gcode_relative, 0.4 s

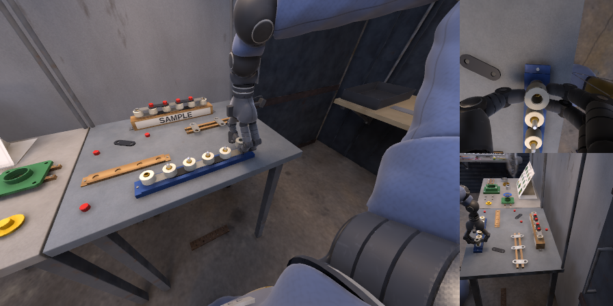R 512 -266 54, -1 0 -100, -100 -1 1, 30, tips 0 -28 158, 15 25 160, -15 23 160. Base. Camera 131 -43 385, 69 -33 -64, -43 -90 0

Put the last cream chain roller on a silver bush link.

G91 G1 X-0.1 Y-0.1 Z-22.3 A-0.3 B0.3 C0.0 S14.9
